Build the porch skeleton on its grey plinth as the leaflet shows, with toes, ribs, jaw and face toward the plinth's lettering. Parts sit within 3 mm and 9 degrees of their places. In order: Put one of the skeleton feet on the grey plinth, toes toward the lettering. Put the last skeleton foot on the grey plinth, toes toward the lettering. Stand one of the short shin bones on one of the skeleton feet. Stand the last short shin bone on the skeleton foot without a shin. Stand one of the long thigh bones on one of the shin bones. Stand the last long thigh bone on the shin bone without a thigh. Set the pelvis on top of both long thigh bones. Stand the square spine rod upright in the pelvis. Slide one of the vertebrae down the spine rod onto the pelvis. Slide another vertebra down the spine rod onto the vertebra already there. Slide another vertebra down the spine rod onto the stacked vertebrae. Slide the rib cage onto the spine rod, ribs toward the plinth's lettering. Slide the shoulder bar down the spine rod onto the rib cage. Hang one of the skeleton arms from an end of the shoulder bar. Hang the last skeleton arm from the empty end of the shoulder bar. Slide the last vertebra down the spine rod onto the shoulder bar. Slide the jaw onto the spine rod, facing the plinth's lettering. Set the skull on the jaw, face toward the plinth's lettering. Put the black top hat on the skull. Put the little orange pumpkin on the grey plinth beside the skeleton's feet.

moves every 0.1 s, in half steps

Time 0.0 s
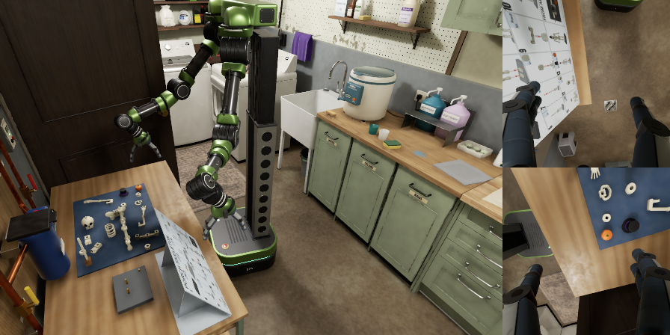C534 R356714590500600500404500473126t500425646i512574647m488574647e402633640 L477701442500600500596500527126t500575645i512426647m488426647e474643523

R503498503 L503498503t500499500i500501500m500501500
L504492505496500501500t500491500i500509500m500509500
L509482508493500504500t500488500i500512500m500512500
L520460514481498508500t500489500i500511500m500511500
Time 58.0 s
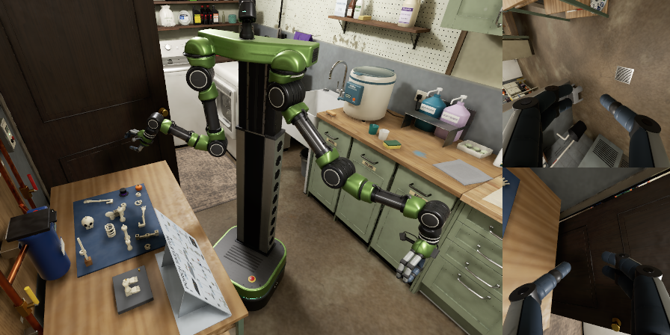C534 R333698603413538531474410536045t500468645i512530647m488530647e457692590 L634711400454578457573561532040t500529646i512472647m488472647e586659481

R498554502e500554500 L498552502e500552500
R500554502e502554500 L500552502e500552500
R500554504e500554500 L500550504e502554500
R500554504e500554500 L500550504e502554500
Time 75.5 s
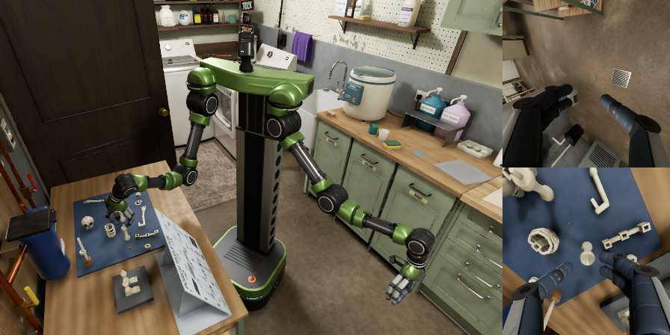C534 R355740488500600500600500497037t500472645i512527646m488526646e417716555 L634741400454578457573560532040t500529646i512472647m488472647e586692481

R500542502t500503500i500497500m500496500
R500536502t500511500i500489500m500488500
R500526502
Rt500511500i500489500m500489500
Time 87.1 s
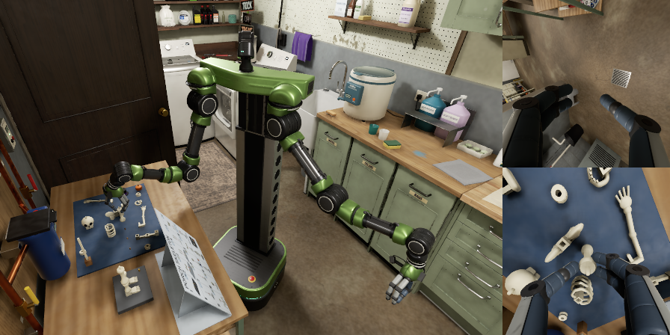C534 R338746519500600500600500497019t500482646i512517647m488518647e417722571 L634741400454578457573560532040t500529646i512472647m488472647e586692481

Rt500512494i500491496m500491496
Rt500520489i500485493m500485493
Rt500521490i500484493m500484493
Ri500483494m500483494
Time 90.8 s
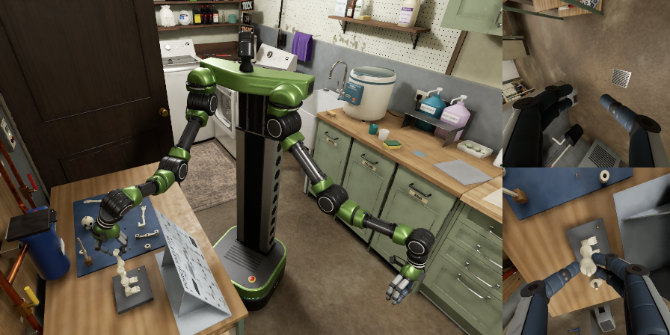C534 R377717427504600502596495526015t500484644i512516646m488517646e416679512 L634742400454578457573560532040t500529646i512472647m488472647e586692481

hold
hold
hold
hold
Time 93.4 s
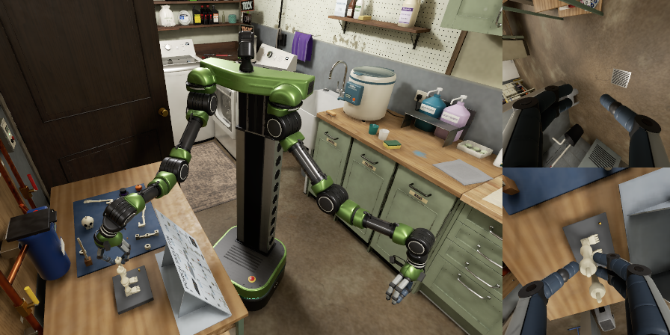C534 R377725426504600500596496526022t500481644i512519646m488520646e417681513 L634741400454578457573560532040t500529646i512472647m488472647e586692481

Rt500491500i500510500m500508500
Rt500492501i500508500
hold
hold
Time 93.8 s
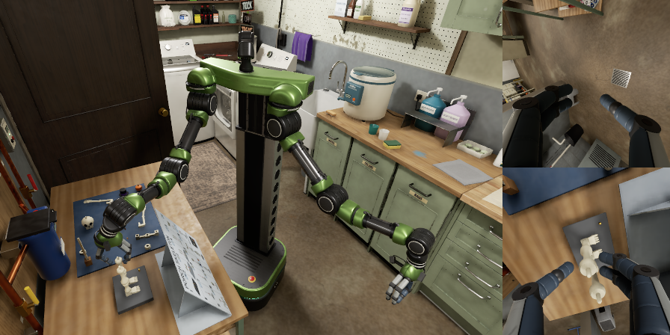C534 R377725426504600500596496526037t500473645i512527646m488527646e417681513 L634741400454578457573560532040t500529646i512472647m488472647e586692481

hold
R498488504
R498476510t500502500i500497500m500497500
R497462530498504500500t500505499i500496499
R497458556498512502500t500502500i500497500
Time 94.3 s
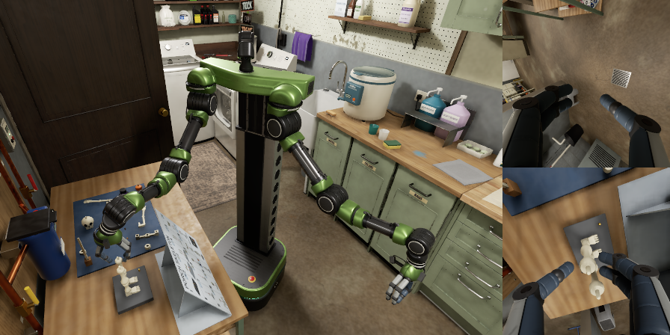C534 R377722427504600500597496526034t500474645i512525646m488525646e417682514 L634741400454578457573560532040t500529646i512472647m488472647e586692481

R492472594496522502500t500506498i500496499m500496499
R487494628494530502500t500512497i500490498m500491498
R479516652494536502500t500502500i500499500m500498500
R474526665492540504500t500496502i500503501m500502501
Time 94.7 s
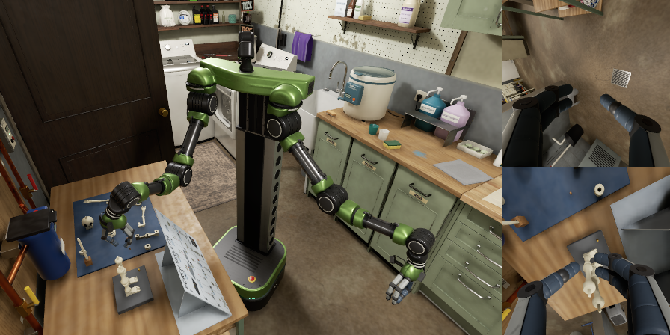C534 R375720445502600496599499511019t500483643i512519645m488519645e418697525 L634741400454578457573561532040t500529646i512472647m488472647e586692481

R470532669492544504500
R464534669492546504500
R458536667494548504500
R450536663492548504500t500499500
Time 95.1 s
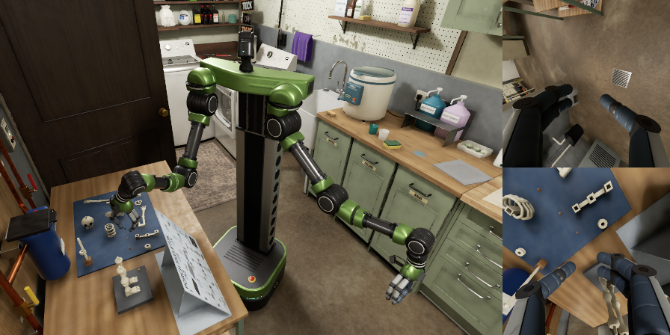C534 R369725472497600491599501486031t500476645i512524646m488523646e419712544 L634741401454578457573561532040t500529646i512472647m488472647e586692481

R441538659492550504500
R435540657492552504500
R427540652492554504500
R419542648490554506500
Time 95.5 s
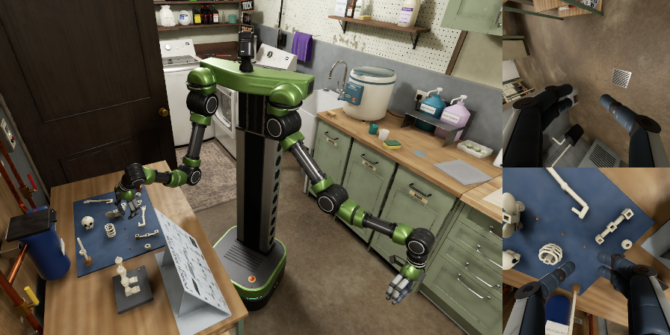C534 R359732497492599487591502458032t500475645i512524646m488524646e421720561 L634741401454578457573561532040t500529646i512472647m488472647e586692481

R409542640490554506500
R401544632490556506500
R398548614490554506500
R402552596492548506500
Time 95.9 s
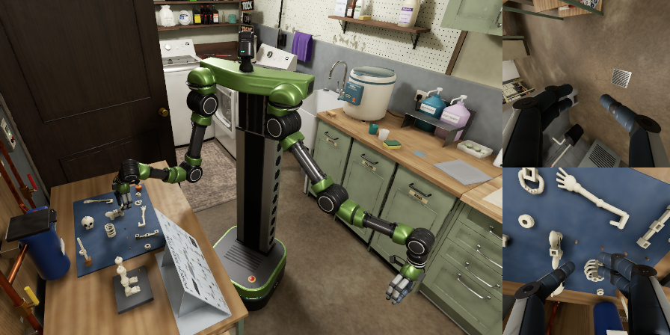C534 R343739519484597484573501432032t500475645i512524646m488524646e420722571 L634741401454578457573561532040t500529646i512472647m488472647e586692481

R417550568494536504500
R439542541496524504500
R464526521498514502500
R484514508
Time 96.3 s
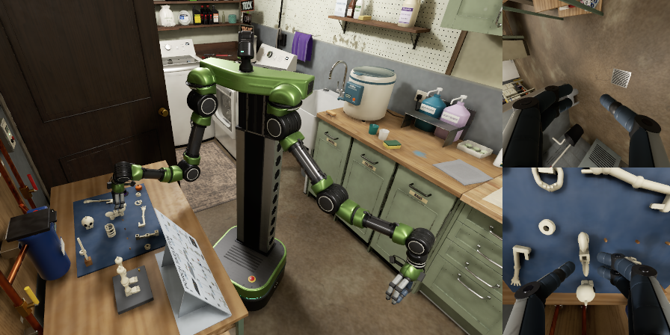C534 R332746528480597484561500421032t500475645i512524646m488524646e417722573 L634741400454578457573560532040t500529646i512472647m488472647e586692481

R494504504
hold
hold
R498504502
R496510500
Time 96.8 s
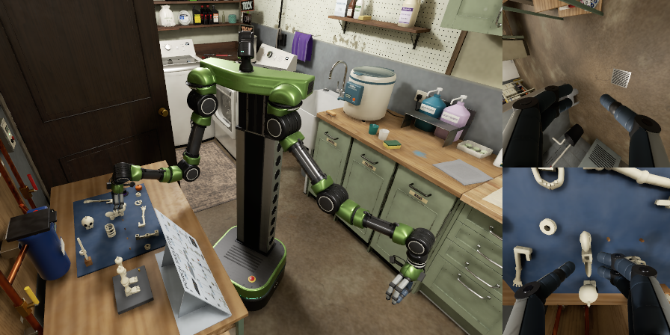C534 R331747528479597485560500420032t500475645i512524646m488524646e417722572 L634741400454578457573560532040t500529646i512472647m488472647e586692481

R494522498
R494530496500500502500
R492536494
R492538494t500504500i500496500m500497500
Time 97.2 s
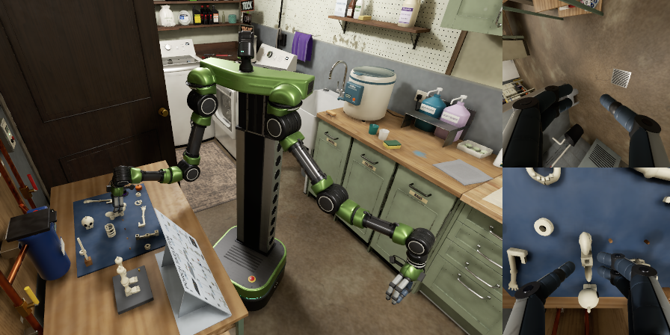C534 R330751527479597485560501420032t500475645i512524646m488524646e417722573 L634741400454578457573560532040t500529646i512472647m488472647e586692481

R492532496t500512500i500489500m500489500
R494522498t500512500i500489500m500489500
R498512500t500508500m500492500
R498506502t500505498i500496499m500496499
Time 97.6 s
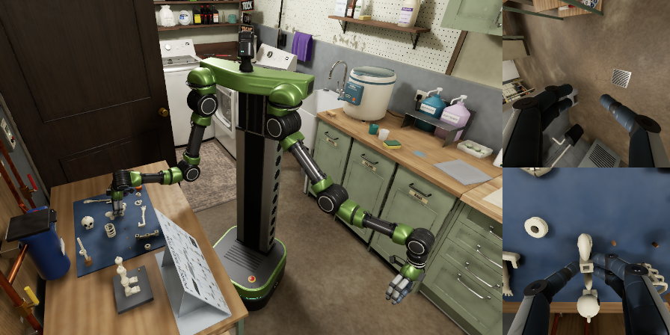C534 R329756526479597485560501420015t500484646i512516647m488516647e417722572 L634741400454578457573560532040t500529646i512472647m488472647e586692481

Rt500513494i500490496m500491496
Rt500521489i500484493m500484493
Rt500521489i500483493m500484493
Rt500521489i500482493m500483493
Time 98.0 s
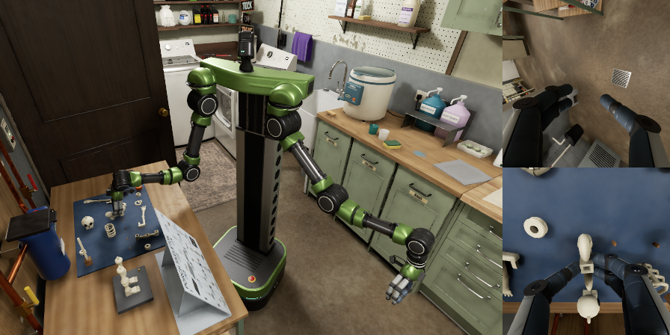C534 R329756526479596485560501420012t500486644i512515646m488515646e417722572 L634741400454578457573560532040t500529646i512472647m488472647e586692481

hold
R500500502t500520490
R500494502
R500486502
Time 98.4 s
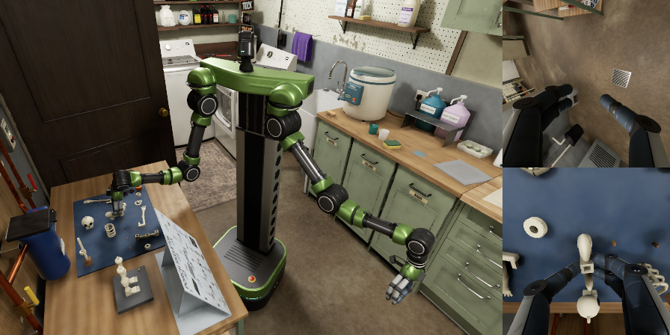C534 R329756526479597485560500420011t500486644i512515646m488515646e417722572 L634741400454578457573560532040t500529646i512472647m488472647e586692481

R500472504
R500462504t500518492i500484493m500485494
R500464504t500513495i500487495m500488496
R498470502
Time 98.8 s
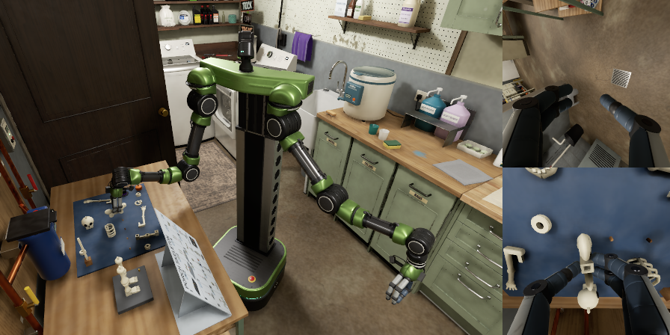C534 R329751526478596485560501420012t500486644i512515646m488515646e417722572 L634741400454578457573560532040t500529646i512472647m488472647e586692481

R498482502m500488495
Rt500514494
hold
R500498502
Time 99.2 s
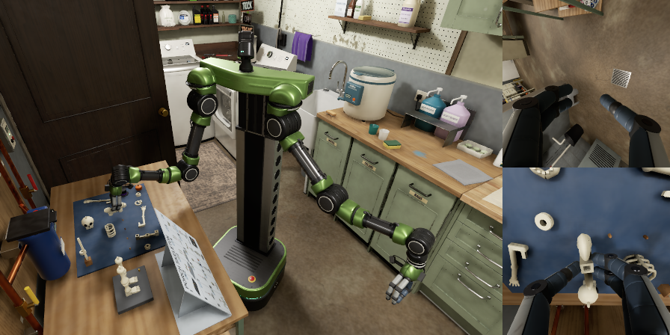C534 R329749526479596485560501420012t500486645i512515646m488515646e416721571 L634741400454578457573560532040t500529646i512472647m488472647e586692481

hold
hold
R502484498498498500500
R506468490498494500500
R517446464500484500500
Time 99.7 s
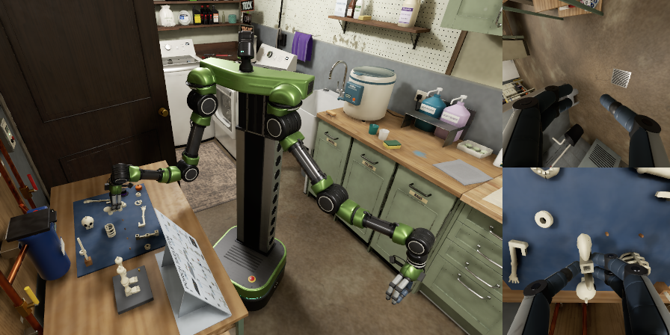C534 R330746525479596484561500421012t500486645i512515646m488515646e416721571 L634741400454578457573560532040t500529646i512472647m488472647e586692481

R533432433500474498500
R548424401500462498500
R559422381500454498500
R565424369500448498500
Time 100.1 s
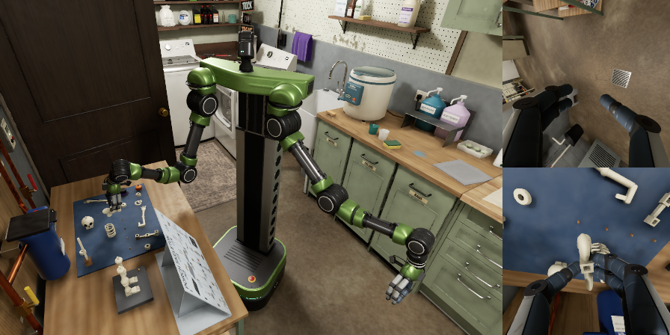C534 R338733508483597480577500436012t500486645i512515646m488515646e414719565 L634741400454578457573560532040t500529646i512472647m488472647e586692481

R567428364500446498500
R567432362500444498500t500515494i500486495m500487495
R567434362500444498500t500516493i500485494m500486494
R569436360500444496500t500517493i500484494m500485494
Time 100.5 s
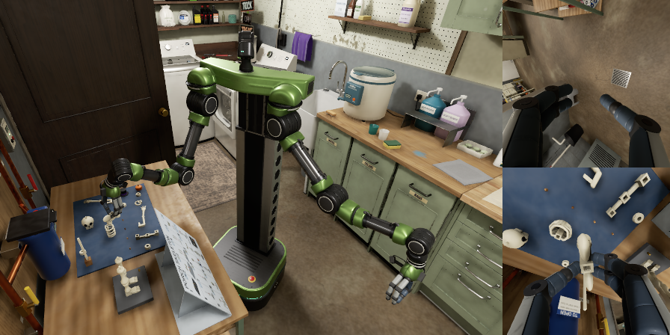C534 R349722485491597477593500463012t500486645i512515646m488515646e413714553 L634741400454578457573560532040t500529646i512472647m488472647e586692481

R569438360500444496500t500519491i500483492m500483493
R569440358500444498500t500520490i500482492
R571440358498444498500
R571442356498444498500
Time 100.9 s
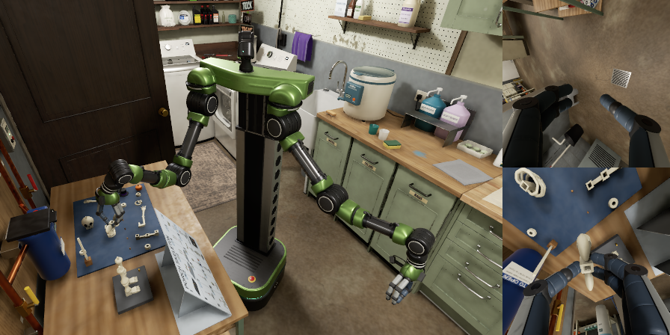C534 R361713461500597477600498495011t500486644i512515646m488514646e412706539 L634741400454578457573560532040t500529646i512472647m488472647e586692481

R571446356498444498500
R571450354500442498500
R571456356500442498500
R567470362498446496500
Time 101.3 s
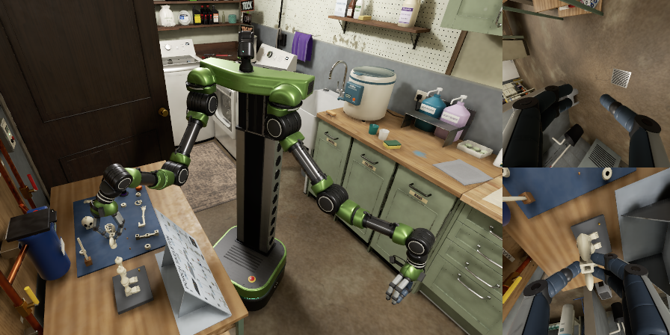C534 R373705436509597479596497528011t500486644i512515646m488514646e413694525 L634741400454578457573560532040t500529646i512472647m488472647e586692481

R561490375498452496500
R544518409498464498500
R527536447498478500500
R510534480
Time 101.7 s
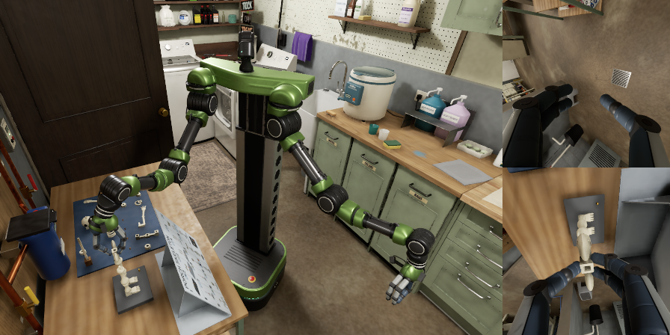C534 R380708421514597482589496546011t500486644i512515646m488514646e414684516 L634742400454578457573560532040t500529646i512472647m488472647e586692481

R502520496
Rt500514494i500486494m500487494
Rt500513495i500487495m500487495
R498500502498500500500
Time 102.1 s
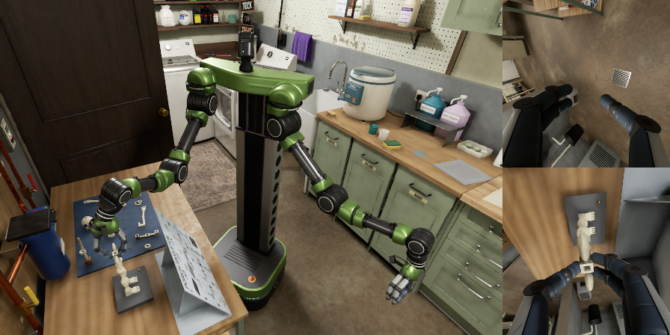C534 R381709421514597481588496546012t500486645i512515646m488514646e415685517 L634741400454578457573560532040t500529646i512472647m488472647e586692481

hold
hold
R498500506
R500504506498504500500
R500508506
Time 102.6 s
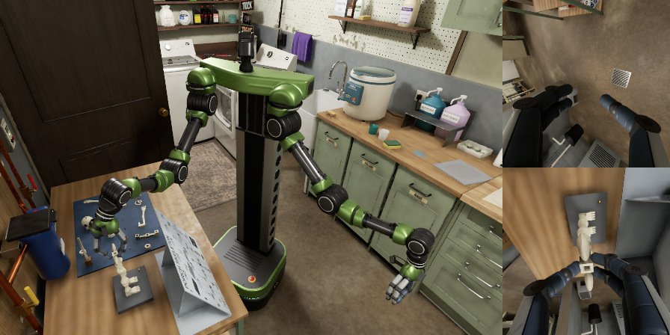C534 R380710421514597480589497546012t500486645i512515646m488514646e415685517 L634741400454578457573560532040t500529646i512472647m488472647e586692481

R500508504
R500508504
R500506504
R500508504
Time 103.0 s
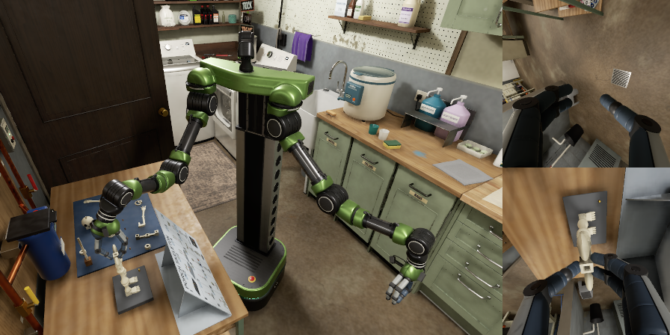C534 R381712421514597480589497545012t500486645i512515646m488514646e415686518 L634741400454578457573560532040t500529646i512472647m488472647e586692481

R498508502
R498510502
R498510504
R500512504
